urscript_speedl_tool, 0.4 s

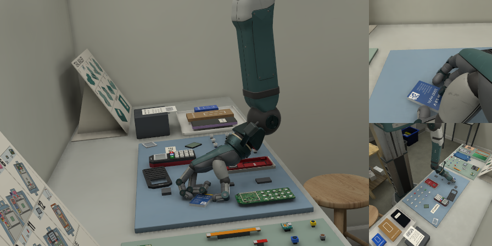R -4 438 946, -22 76 -61, -95 -2 32, 27, tips 16 18 106, 16 75 108, 6 44 74. Camera 1249, -2 26 96, 100 9 0

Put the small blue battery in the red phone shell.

speedl(in_tool([0.000, 0.000, 0.000, 0.00, 0.00, 0.00]), a=5)
rq_move(204)
set_thumb([0.002, 0.012, -0.001])
set_index([0.000, -0.013, 0.000])
set_middle([0.000, 0.000, 0.000])
